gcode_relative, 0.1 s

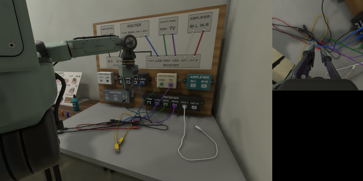R 708 39 955, 2 3 -100, 74 -67 0, 18. Base. Camera 154 -213 1130, 90 35 -25, 35 -94 -2

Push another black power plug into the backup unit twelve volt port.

G91 G1 X-2.6 Y22.3 Z-12.7 A-0.2 B0.2 C6.7 S18.1
